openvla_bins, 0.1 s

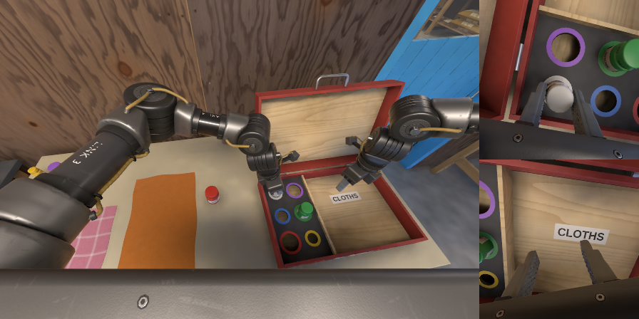R 370 83 615, 0 58 81, 87 -40 29, 57. L 138 97 644, 37 50 79, 16 80 -58, 34. Base. Head 0 54. Camera 674, 0 -59 -81

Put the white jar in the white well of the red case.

128 128 128 128 128 128 132 129 130 132 128 128 128 1 128 128 128 128 128
